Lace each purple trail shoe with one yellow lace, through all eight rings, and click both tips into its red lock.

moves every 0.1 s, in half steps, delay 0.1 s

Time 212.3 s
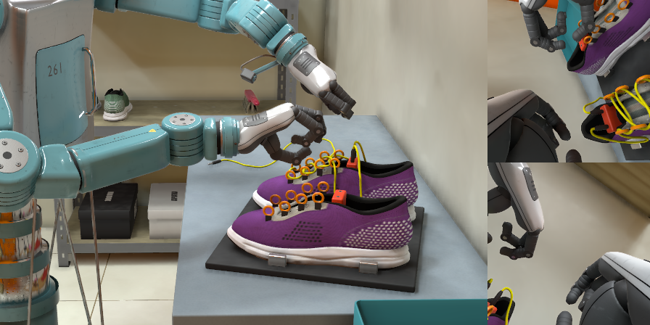C518 R535592571577562515564424487004t517533607i518561608m507543574e422587525 L551588606558579519466502594007t518469607i518437608m507456574e494553688

R496460534505510536500 L510496549488496534500
R497466528506510532500 L509508551488498534500
R497474521504508526500 L508524556486498536500
R499484513 L507542562486498536500
R500492506501502506500 L508552566486496534500
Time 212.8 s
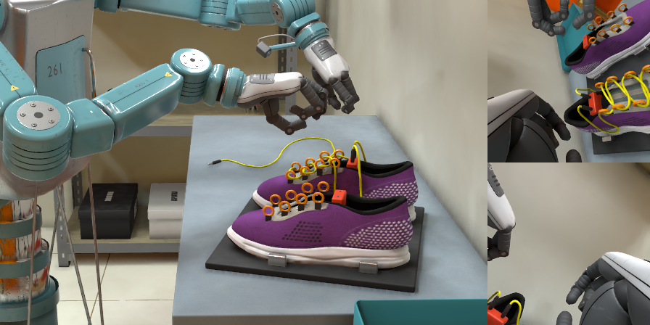C518 R534585577561578512578441480004t517533607i518561608m507543574e432577525 L552591618533594511464502593007t518469607i518437608m507456574e494553697

L506558566486496534500
L506560566486498534500
L506560566488498536500
L508560566488498536500
L508562564488498534500
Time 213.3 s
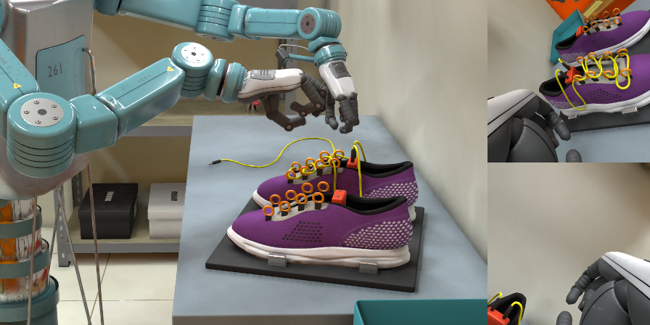C518 R533585577560579512579443479004t517533607i518561608m507543574e434576525 L553606635502600500461501592007t518469607i518437608m507456574e491560705

R500500500 L507566560489498530500
L503572545491498523500
L503574528494498516500
L501562514
L501544504
